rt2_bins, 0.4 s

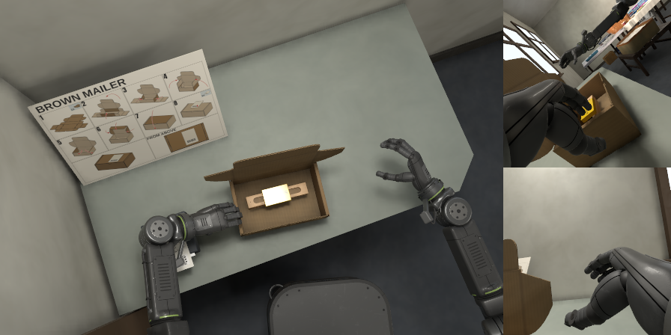R 531 -65 933, 37 85 -38, 83 -11 55, 61, tips 12 2 105, 17 76 105, 4 76 105, -10 77 102, -23 77 91. L 416 322 847, 8 -42 -91, -18 89 -42, 44, tips 13 -11 105, 18 -68 106, 3 -68 106, -11 -69 102, -23 -70 91. Base. Camera 321 278 2092, 18 -2 -98, -8 -100 1

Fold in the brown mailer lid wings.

0 149 137 130 159 151 86 62 128 128 128 128 128 128 128 128 128 128 128 128 128 128 128 128 128 128 128 128 128 115 128 128 128 128 128 128 128 128 128 128 128 128 128 128 128 128 128 128
